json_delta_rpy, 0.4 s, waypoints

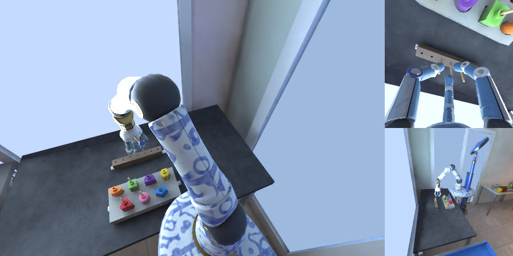R 523 151 160, -2 0 -100, 24 97 0, 22, tips 0 -19 147, 16 9 146, -16 10 147. Base. Camera 10 116 802, 59 -30 -75, -45 -89 0

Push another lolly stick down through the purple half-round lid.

{"arm": {"position": {"x": 33.0, "y": -19.1, "z": -7.6}, "rotation": {"roll": -0.2, "pitch": -0.6, "yaw": 8.5}, "index": {"index_x": 0.1, "index_y": 0.4, "index_z": 0.1}, "middle": {"middle_x": -0.3, "middle_y": 0.2, "middle_z": 0.1}}, "base": {"forward": 0.0, "left": -0.1, "turn_left": 0.0}}
